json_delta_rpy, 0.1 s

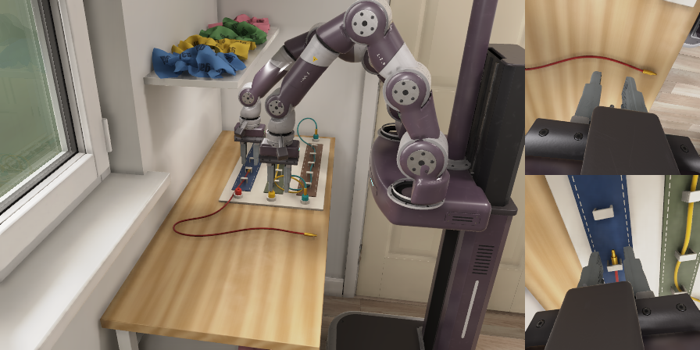R 525 -189 45, 1 -1 -100, -100 1 -1, 30. L 392 127 129, 0 0 -100, -100 1 0, 30. Base. Camera 271 1200 713, 13 -88 -46, -99 -15 0

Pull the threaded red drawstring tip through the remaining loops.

{}
